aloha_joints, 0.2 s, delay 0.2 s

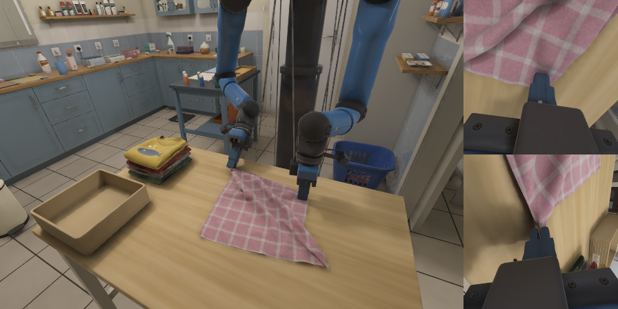R joints -41 -38 124 -40 -55 -31, 337 -150 826, 74 -6 -67, 67 -6 74, 3. L joints -18 -2 109 0 -107 -65, 404 108 817, 1 0 -100, -99 -12 -1, 0. Torso joints 680. Base. Camera 942 127 1284, -77 -35 -53, -39 92 -5
[-0.322, -0.033, 1.909, 0.001, -1.867, -1.126, 0.00, -0.708, -0.661, 2.161, -0.695, -0.963, -0.533, 0.03, 0.680, 0.000, 0.000, 0.000]

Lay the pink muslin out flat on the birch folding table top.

[-0.324, -0.036, 1.897, 0.000, -1.858, -1.152, 0.03, -0.707, -0.661, 2.161, -0.694, -0.963, -0.535, 0.04, 0.680, 0.000, 0.000, 0.000]
